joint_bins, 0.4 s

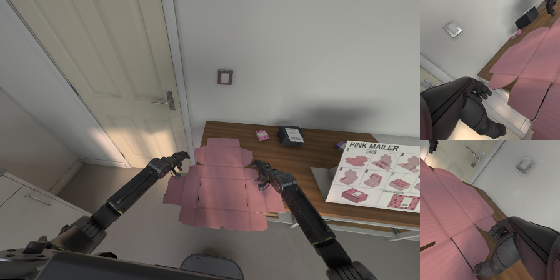R joints 10 27 -24 92 26 -38 3, 546 -183 884, 24 8 -97, 91 34 25, 60, tips 13 3 105, 18 76 105, 3 75 105, -10 76 102, -24 77 91. L joints 12 34 -29 92 28 -34 9, 548 205 891, 25 -9 -96, -91 32 -27, 60, tips 12 -3 105, 18 -76 106, 3 -75 105, -10 -76 102, -24 -77 91. Torso joints 868. Base. Head 7 46. Camera 132 10 1539, 68 9 -73, 13 -99 0

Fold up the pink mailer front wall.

100 152 140 174 137 126 133 189 127 128 127 128 128 128 128 128 128 128 128 128 128 128 128 147 142 113 137 161 113 110 255 128 139 127 128 118 127 128 117 128 128 118 128 128 120 124 128 128 128 128 128 128
